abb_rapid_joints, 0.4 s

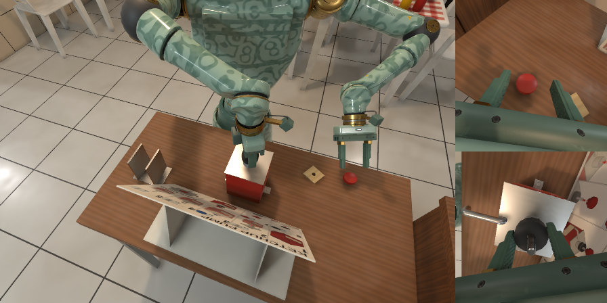R joints 120 2 -119 76 141 -79 165, 534 15 169, 0 5 -100, 98 18 1, 47. L joints 50 76 -72 128 25 -65 -79, 494 343 74, 76 6 -64, 7 -100 0, 62. Torso joints 263. Camera 923 -18 732, -58 -4 -81, -4 100 -2
T_ROB_R: MoveAbsJ [119.5,2.1,-119.3,75.6,140.5,-78.7,164.6], vmax, fine, tool0;
T_ROB_R: g_MoveTo 47.1;
T_ROB_L: MoveAbsJ [50.0,76.1,-72.2,128.3,25.4,-65.1,-78.7], vmax, fine, tool0;
T_ROB_L: g_MoveTo 62.3;
Set_torso [263.0];

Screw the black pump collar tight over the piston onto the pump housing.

T_ROB_R: MoveAbsJ [119.3,2.1,-119.4,75.5,140.9,-79.0,164.6], vmax, fine, tool0;
T_ROB_R: g_MoveTo 57.1;
